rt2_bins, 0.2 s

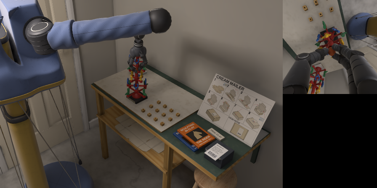R 669 -104 257, -1 8 -100, -97 25 3, 8, tips 0 -14 176, 15 15 177, -15 17 177. Base. Camera -224 -1682 1300, 42 71 -57, 86 -51 -1

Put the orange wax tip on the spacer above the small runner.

0 128 128 128 128 129 158 255 128 128 128 128 128 128 128 128 128 128 128 128
